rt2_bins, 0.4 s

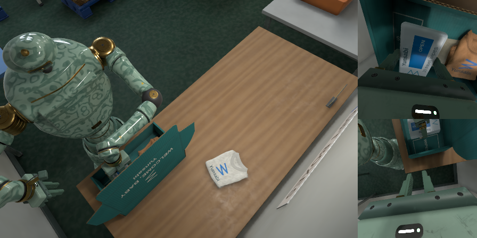R 406 -267 287, 0 33 -94, 100 -1 0, 25. L 464 -67 106, 13 -13 -98, 3 99 -13, 85. Base. Camera 914 -32 1128, -39 29 -87, 71 70 -9

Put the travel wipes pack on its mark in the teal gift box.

0 128 128 128 128 128 128 197 132 101 102 121 128 127 65 128 128 128
